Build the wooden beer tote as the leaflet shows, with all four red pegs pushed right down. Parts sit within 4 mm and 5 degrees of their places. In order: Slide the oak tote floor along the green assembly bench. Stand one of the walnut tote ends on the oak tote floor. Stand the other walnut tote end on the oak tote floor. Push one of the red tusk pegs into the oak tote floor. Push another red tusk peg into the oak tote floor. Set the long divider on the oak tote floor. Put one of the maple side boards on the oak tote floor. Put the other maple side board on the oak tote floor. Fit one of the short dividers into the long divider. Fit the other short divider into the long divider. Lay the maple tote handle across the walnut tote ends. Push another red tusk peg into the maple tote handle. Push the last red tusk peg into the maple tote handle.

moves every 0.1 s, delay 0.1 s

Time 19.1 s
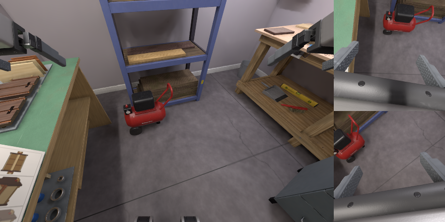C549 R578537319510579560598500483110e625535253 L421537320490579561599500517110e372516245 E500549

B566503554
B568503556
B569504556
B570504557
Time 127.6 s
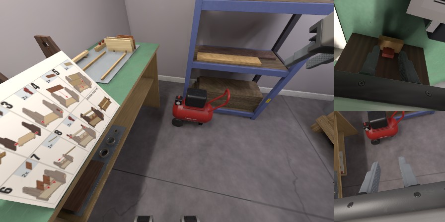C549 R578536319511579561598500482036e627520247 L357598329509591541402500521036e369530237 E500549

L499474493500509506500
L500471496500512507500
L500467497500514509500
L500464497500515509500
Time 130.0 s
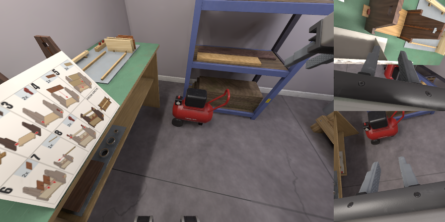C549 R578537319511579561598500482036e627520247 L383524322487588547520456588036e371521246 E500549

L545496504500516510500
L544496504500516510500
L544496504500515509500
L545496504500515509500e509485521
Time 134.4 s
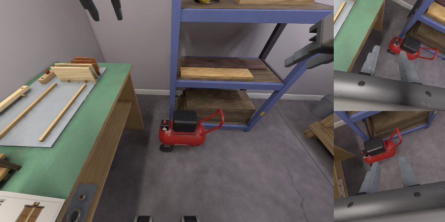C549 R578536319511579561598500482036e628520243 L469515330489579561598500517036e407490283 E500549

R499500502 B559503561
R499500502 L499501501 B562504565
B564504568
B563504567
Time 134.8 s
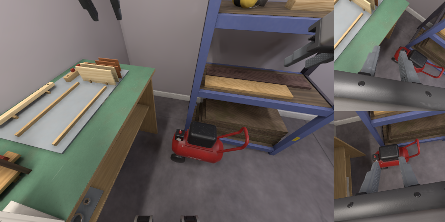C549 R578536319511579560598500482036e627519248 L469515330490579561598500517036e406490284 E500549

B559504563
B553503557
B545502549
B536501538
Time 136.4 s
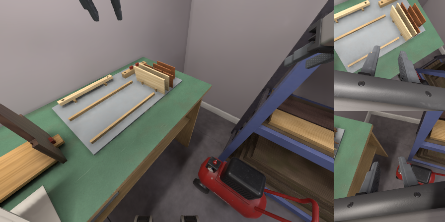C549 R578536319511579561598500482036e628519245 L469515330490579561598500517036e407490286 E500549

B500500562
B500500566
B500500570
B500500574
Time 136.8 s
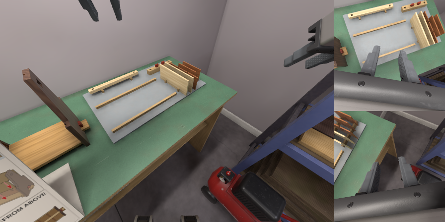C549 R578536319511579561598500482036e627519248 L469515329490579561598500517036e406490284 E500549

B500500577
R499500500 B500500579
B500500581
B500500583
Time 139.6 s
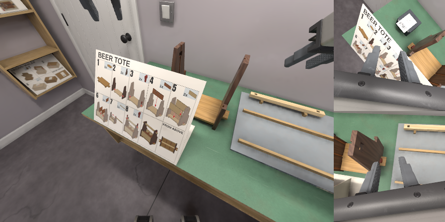C549 R578537319511579561598500482036e627520247 L469515329490579561598500517036e406490284 E500549

R521508493499502500500 L481508496
R530512490499503501500 L472513494
R539515487499503501500 L463517492
R545517485498503500497 L457519491
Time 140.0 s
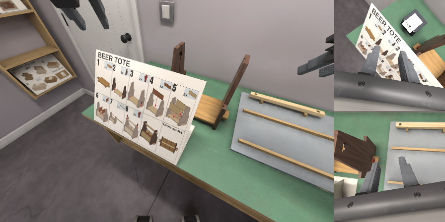C549 R589541315512580559598501479036e629525238 L459520328490579561599500517036e398494280 E500549

R547518484498504500500 L455520490
R547519484498504501500e495522459 L456520491
R548519483498504501500e492520465 L456520491
R548518484498504500500 L457520491
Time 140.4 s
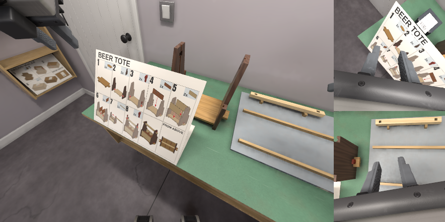C549 R612550307515582555596501473033e627537216 L437530323490579561599499517036e379509264 E500549

R547518484498504500500 L461517491
R547519484498504500497 L468514493
R548519484498504500500e492509481 L478510496
R548519484498504501500e493509486 L487506497
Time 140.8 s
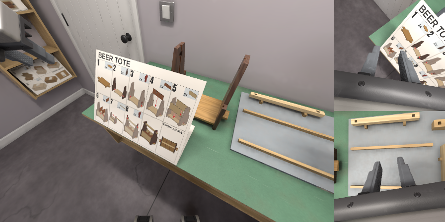C549 R631557301517583553595501468030e624540207 L424536320490578561599499517036e373517252 E500549

R547519484498504501500e494506488 L494503499
R547518484498504500500e496503492
R547518484498504500500e498501496 L500500500
R547518484498504500497e499502499
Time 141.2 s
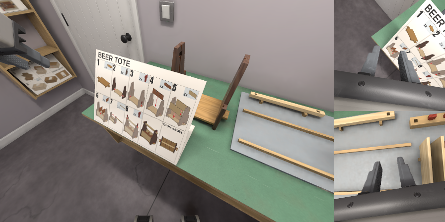C549 R651565294519585549593501463030e622542202 L421537320490579561599500517036e372520249 E500549

R547519484498504500500
R547518484498504500500
R547518484498504500500
R546518485498504500500e505497511
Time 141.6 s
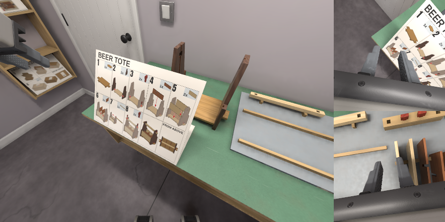C549 R675575285521587545590501457027e623542203 L421537320490579561598500517036e372520249 E500549

R541516487498504500500e506500515
R534513489499503500497
R524509492499502500500
R514505496499502500500
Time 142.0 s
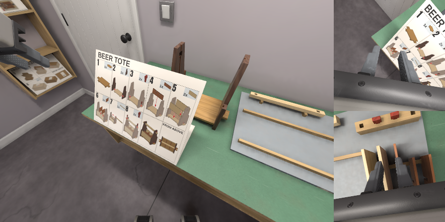C549 R690581280522588542589500453024e625541209 L421537320490579561598500517036e371520249 E500549

R506502499
R502500500
hold
hold
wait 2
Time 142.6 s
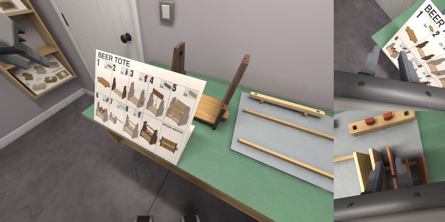C549 R692581280522588541588500452024e625540210 L421537320489579561598500517036e372520249 E500549

hold
hold
hold
R500500501
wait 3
R500505500
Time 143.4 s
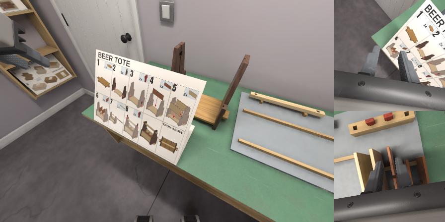C549 R692581280522588541588500452024e625540210 L421537320489579561598500517036e372520249 E500549

R500511500
R500519499
R500524499
R500525500500499500500
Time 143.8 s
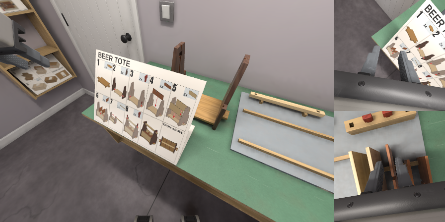C549 R692588280522588541588500452024e625541210 L421537320489579561598500517036e372520249 E500549

R500521500e499506501
R499512500e499505500
R500505500e499503500
R500502500
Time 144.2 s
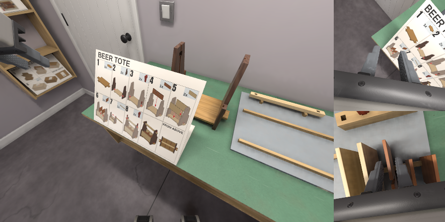C549 R691595280522588541588500453024e625543210 L421537320489579561598500517036e372520249 E500549

hold
hold
R500500500500500500476
hold
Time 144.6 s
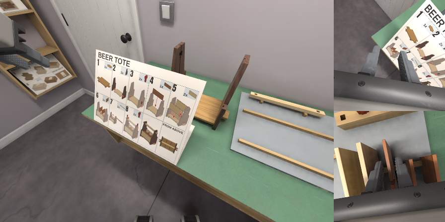C549 R691595280522588541588500453019e625543210 L421537320489579561598500517036e372520249 E500549

hold
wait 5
R500499500
R500495500
R500490500
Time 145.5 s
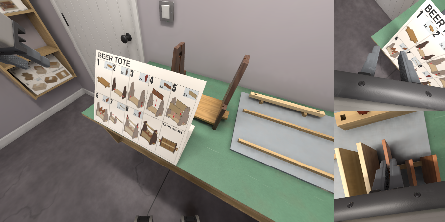C549 R691595280522588541588500453005e625543210 L421537320489579561598500517036e372520249 E500549

R500482500
R499474500
R499470500
R498469501
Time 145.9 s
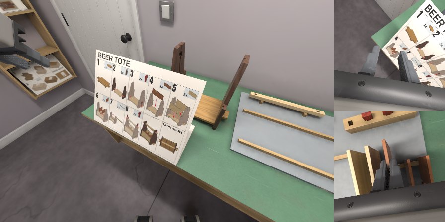C549 R691584280522588541588500453005e625540209 L421537320489579561598500517036e372520249 E500549

R495466501500498500500e501499502
R491462501500496500500
R485459503500495500500
R480458506500494500500
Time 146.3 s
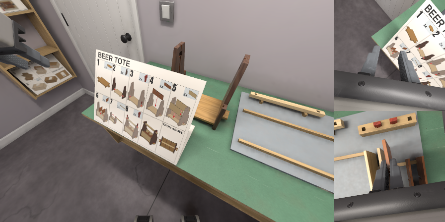C549 R687568280520588543591500458005e625539210 L421537320489579561598500517036e371520249 E500549

R473465511500492500500
R465474516500490500500
R459480521500489500500e501502504
R454483524500488501500
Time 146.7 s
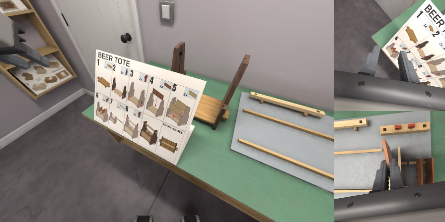C549 R673555287515588545596499471005e626538210 L421537320489579561598500517036e372520249 E500549

R452484526500488501500
R451484526500488501500
R451484525500487500500
R452484525500487500500
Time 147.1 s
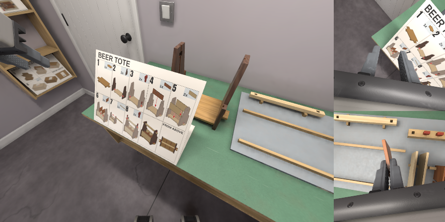C549 R651548298506588547599499489005e627536214 L421537320489579561598500517036e372520249 E500549

R452484525500488501500e505493522
R451484525499488501500e505493524
R452484525500487500500
R452484524500487500500
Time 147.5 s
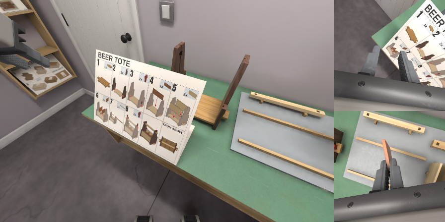C549 R630541309497588547600499508005e629532223 L421537320489579561598500517036e372520249 E500549

R452483524500488500500
R451484525500488500500
R451484525500487501500
R452484524500487501500
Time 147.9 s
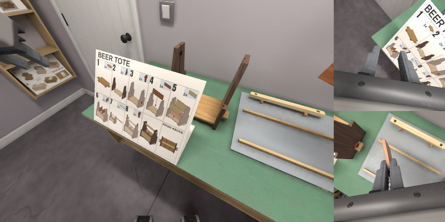C549 R611535319489589545597499524005e629527233 L421537320489579561598500517036e372520249 E500549

R453484524500488500500
R452483524501488500500e491480535
R451483524501487500500
R452484524500488500500
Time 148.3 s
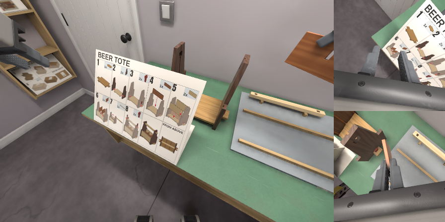C549 R590527330481588543591500542005e627519249 L421537320489579561598500517036e372520249 E500549

R452487524500488501500
R451489524500487501500
R450493524500487500500
R450496524501487500500
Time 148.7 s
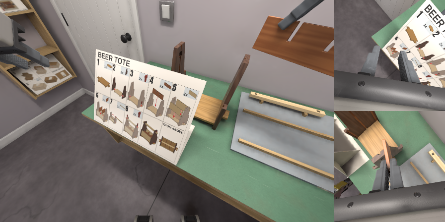C549 R566522342472589537580500561005e616510270 L421536320489579561598500517036e372520249 E500549

R450498524501487500500
R450499524500487500500e469489531
R450500524500487500500e466489530
R450499523501487500500
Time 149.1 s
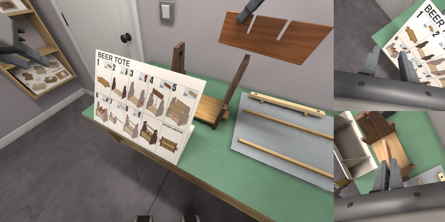C549 R544521352465589530566500575005e602506285 L421537320489579561598500517036e372520249 E500549

R452500522501488500500
R456500521500488500500
R465501516500491500500
R476502511501494500500
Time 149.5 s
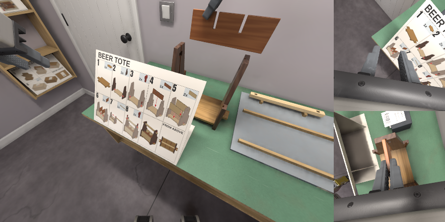C549 R526522361461589524553500585005e589504294 L421537320489579561598500517036e372520249 E500549

R488506506501497501500
R496510502
R500508501500500500500
hold
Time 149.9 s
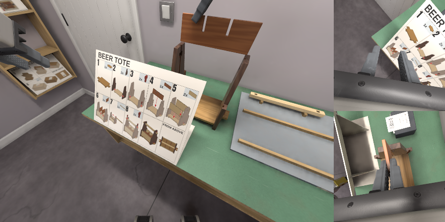C549 R521525363459588523549500587005e583505297 L421537320489579561598500517036e371520249 E500549

hold
hold
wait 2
Re501494497
Re501486494
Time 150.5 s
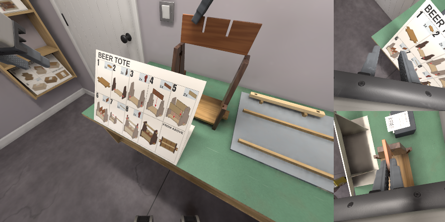C549 R521525363459588523549500587005e583506297 L421537320489579561598500517036e372520249 E500549

Re500481492
Re499480491
Re498480491
Re496480491
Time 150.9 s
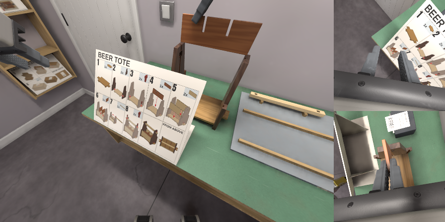C549 R522525363459588523549500587005e583496293 L421537320489579561598500517036e372520249 E500549

Re495480491
Re493481491
Re491481491
Re490482491
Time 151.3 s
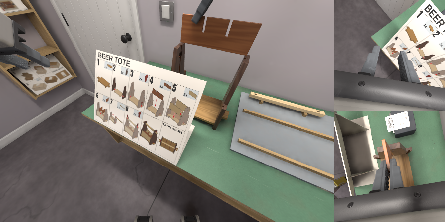C549 R522525363459588523549500587005e580488289 L421537320489579561598500517036e372520249 E500549

Re489483492
Re488484492
Re486484492
Re485485492
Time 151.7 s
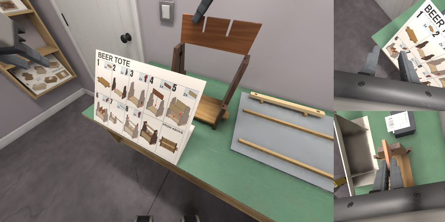C549 R522525363459588523549500587005e575481285 L421537320489579561598500517036e372520249 E500549

Re487489494
hold
hold
R500500500
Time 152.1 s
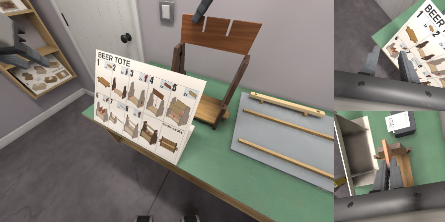C549 R522525363459588523549500587005e572478284 L421537320489579561598500517036e372520249 E500549

R500502499500499500500
R500504499
R500505499e505504502
R500506499e506505503
R500506500500499499500e505504503
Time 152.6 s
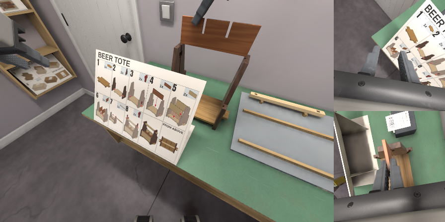C549 R522527363459588523549500587005e574479284 L421537320489579561598500517036e372520249 E500549

R500506500e505504503
R500505500500500500500e505504502
R500504500e505504501
R500501500
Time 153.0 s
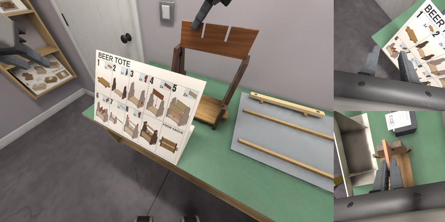C549 R522529363459588523548500588005e576481285 L421537320490579561598500517036e372520249 E500549

hold
hold
hold
R500506500e504504502
R500514500e508509504
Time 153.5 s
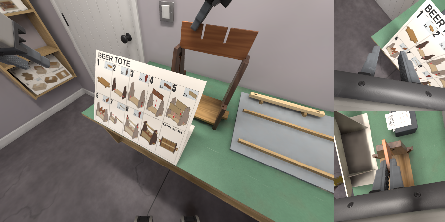C549 R521530363459588523548500588005e576482286 L421537320489579561598500517036e372520249 E500549

R501525500e512515507
R501535500e515520509
R500541500e516525511
R500542500e514525510
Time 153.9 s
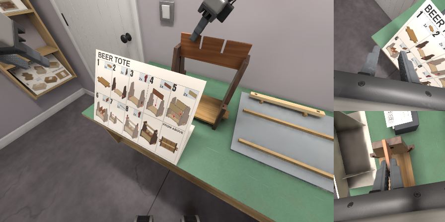C549 R522540363459588523548500588005e581487288 L421537320490579561598500517036e372520249 E500549

R500542500
R500542500
R500543500
R501543499
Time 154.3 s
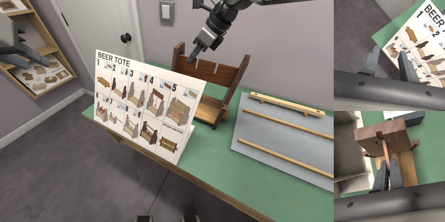C549 R522561363459588523548500588005e585498293 L421537320490579561598500517036e372520249 E500549

R501542499e503521508
R500541500e502523508
R500536500e500521508
R500529500e498515506
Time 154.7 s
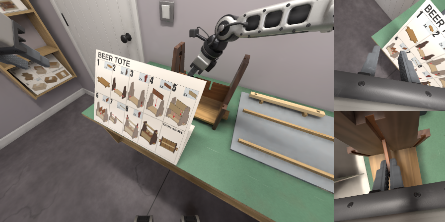C549 R522579363459588523548500588005e586508297 L421537320489579561598500517036e372520249 E500549

R500522500
R500517500
R500511500
R500508500
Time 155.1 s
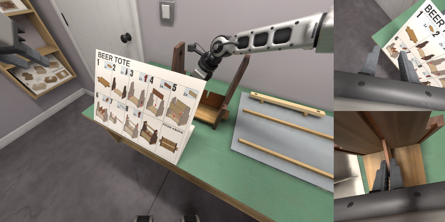C549 R522588363459588523548500588005e585511298 L421537320489579561598500517036e372520249 E500549

hold
hold
hold
R501502500500500500519
hold
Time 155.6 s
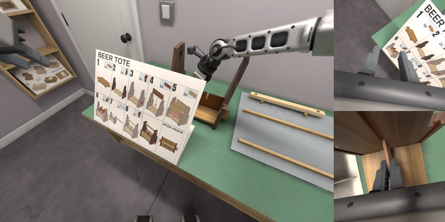C549 R522589363459588523548500588005e585512298 L421537320489579561598500517036e372520249 E500549

R500502500
hold
hold
R500499500
R500494500
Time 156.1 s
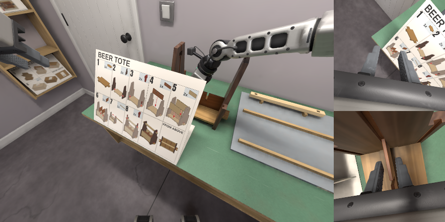C549 R522590363459588523548500588024e585512298 L421537320489579561598500517036e372520249 E500549

R500486500
R501477499
R504470497500501499500
R510467494500502499500
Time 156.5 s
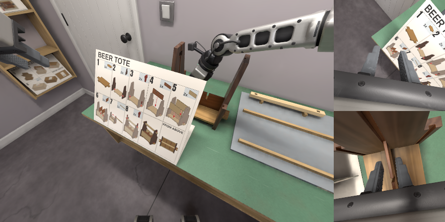C549 R522583362459588523548499588024e587507296 L421537320489579561598500517036e372520249 E500549

R517468491501502498500
R523466488501503497500e522485481
R527461486501503497500e524483476
R530458484501504497500e523481473
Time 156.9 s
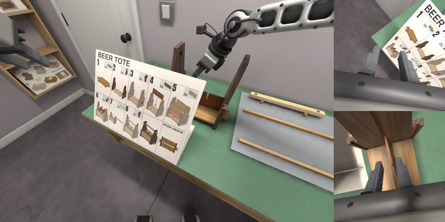C549 R530568358463589526552496586024e595499287 L421537320490579561598500517036e372520249 E500549

R531457483501504496500e524487473
R531457484502504496500e523491473
R531458484502504496500e519490473
R532461483501504496500e516490473
